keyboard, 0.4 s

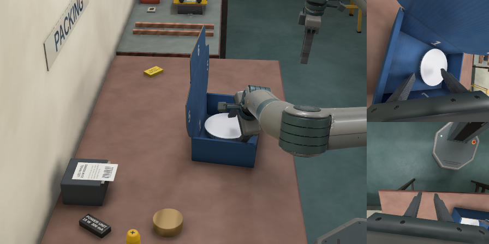R 420 879 1790, -8 100 2, -19 0 -98, 40. L 163 985 1493, -14 78 61, -19 -62 76, 86. Base. Camera 1041, 0 54 84, 100 0 0

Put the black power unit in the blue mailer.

R> s1 L> d6 r72 s34 k8 q6 l3 x8
